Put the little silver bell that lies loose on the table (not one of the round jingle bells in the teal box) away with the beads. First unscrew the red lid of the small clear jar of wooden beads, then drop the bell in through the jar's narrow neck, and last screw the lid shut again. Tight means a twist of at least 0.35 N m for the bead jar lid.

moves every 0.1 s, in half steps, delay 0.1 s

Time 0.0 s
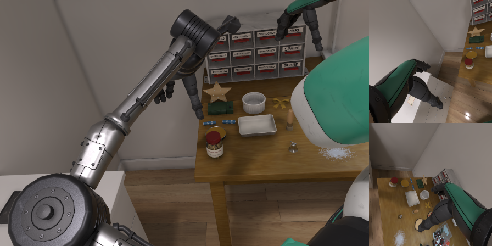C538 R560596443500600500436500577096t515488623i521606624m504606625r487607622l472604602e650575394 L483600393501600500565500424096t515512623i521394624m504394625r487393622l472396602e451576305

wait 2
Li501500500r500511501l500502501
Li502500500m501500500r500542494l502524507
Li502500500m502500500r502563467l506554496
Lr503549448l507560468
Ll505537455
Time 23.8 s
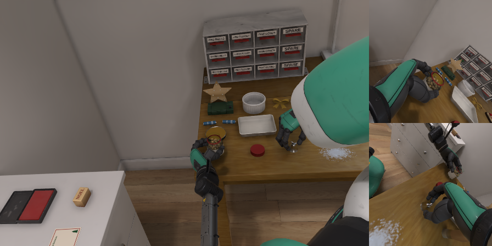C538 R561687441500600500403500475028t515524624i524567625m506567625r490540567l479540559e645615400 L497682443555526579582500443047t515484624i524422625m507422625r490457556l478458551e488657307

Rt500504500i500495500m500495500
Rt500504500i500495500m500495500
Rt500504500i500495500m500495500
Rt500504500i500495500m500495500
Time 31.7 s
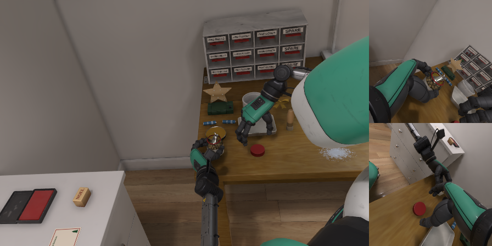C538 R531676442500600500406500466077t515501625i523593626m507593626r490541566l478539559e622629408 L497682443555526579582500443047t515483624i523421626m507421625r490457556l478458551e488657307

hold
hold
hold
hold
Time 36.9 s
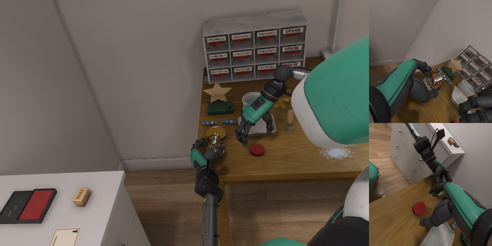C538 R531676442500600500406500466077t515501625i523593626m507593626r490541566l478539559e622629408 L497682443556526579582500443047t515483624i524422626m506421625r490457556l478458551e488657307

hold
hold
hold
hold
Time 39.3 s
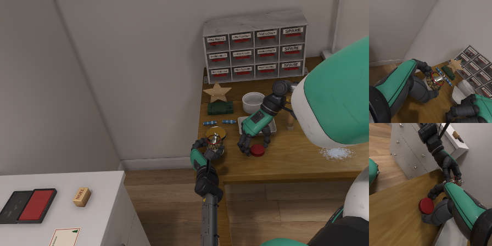C538 R531690443500600500406500466051t515513625i524579626m507579625r490540566l479539559e620633406 L497682443555526579582500443047t516483624i524422626m506421625r490457556l478458551e488657307

Ri500494500m500495500
Rt500504500i500494500m500495500
Rt500500499i500499500m500495500
Rm500495500
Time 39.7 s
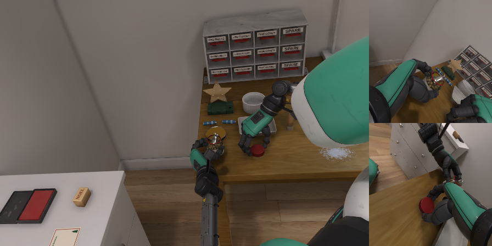C538 R531690443500600500406500466043t515516625i524574626m506573625r490540567l479539559e620633406 L497682443555526579582500443047t516483624i524422626m506421625r490457556l478458551e488657307

Rt500502500i500497500m500499500
Rt501522496i499488497m499493497r500500498l500500499
Rt503539489i498481495m499485494r500500497l500500497
Rt505547482i497476492m499480491r500500497
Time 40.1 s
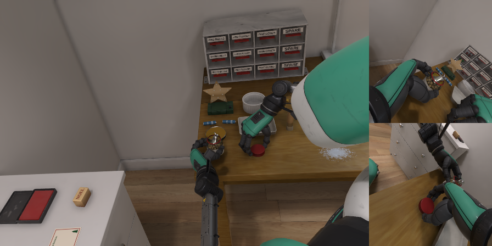C538 R531690443500600500406500466040t515516624i524572626m506570625r490540566l479539559e620633406 L497682443555526579582500443047t516483624i524422626m506421625r490457556l478458551e488657307

Rr500500497l501500497
Rt506546482i497474492m500478491r500500497
Rr500500497l500500498
Rr500500497l500500498
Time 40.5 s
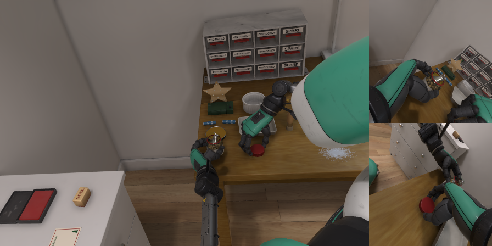C538 R531690443500600500406500466038t514518624i524572625m506570625r490540562l479540556e620633406 L497682443555526579582500443047t516483624i524422626m506421625r490457556l478458551e488657307

hold
Rt507546481i496475492r500501497l500501498
hold
R500490500500498500500
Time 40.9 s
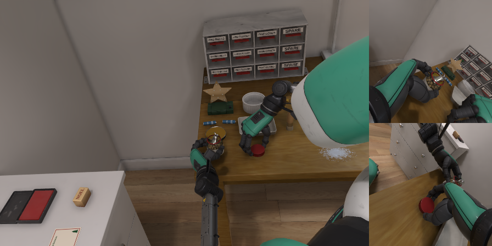C538 R531690443500600500406500466038t514518624i525572625m508570625r490541558l479540553e620633406 L497682443555526579582500443047t516483624i524422626m506421625r490457556l478458551e488657307

R496472499500494500500r500501498l500501499e499486509
R492444502500486500500
R487420501500480500500
R476404503500474500500t508546482r499502499l500501499
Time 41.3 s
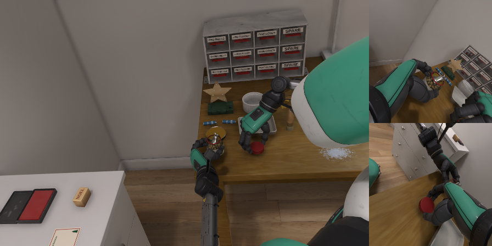C538 R530685443500600500408500462038t514518624i525572625m508570625r490542556l478541552e619631408 L497682443555526579582500443047t516483624i524422626m506421625r490457556l478458551e488657307

R459400504500468500500
R428416507500464500500
R396444507501462498500
R381472508501464498500
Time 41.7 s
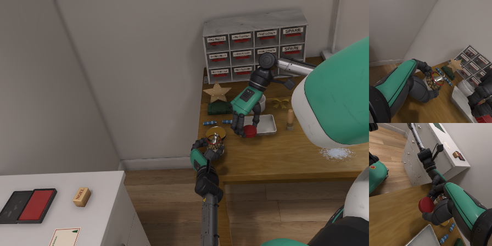C538 R522666444499600500418499443038t516518624i525572626m508569625r490543556l478542551e607627412 L497682443555526579582500443047t515483624i524422626m506421625r490457556l478458551e488657307

R385488509501470498500
R408502507500476500500
R437514503502482501500
R466520504503490499500
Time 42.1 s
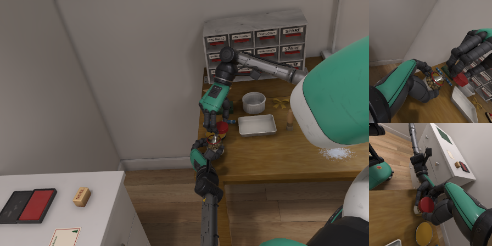C538 R500663445500600499432499427038t516518624i525572626m508569625r490543556l478542551e576619412 L497682443555526579582500443047t516483624i524422626m506421625r490457556l478458551e488657307

hold
hold
R502500501502500501500
hold
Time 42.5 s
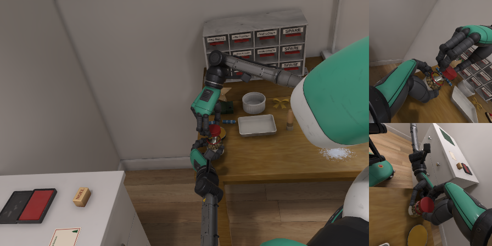C538 R496665446500600500436500424038t516518624i525572626m508569625r490543556l478542551e567615409 L497682443555526579582500443047t516483624i524421626m506421625r490457556l478458551e488657307

hold
hold
hold
hold
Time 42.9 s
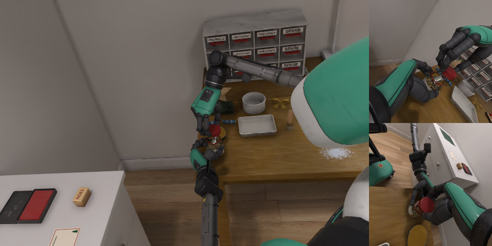C538 R496665446500600500436500423038t516518624i525572626m508569625r490543556l478542551e568615409 L497682443555526579582500443047t516483624i524422626m506421625r490457556l478458551e488657307

hold
hold
hold
Lt503455482i496525494
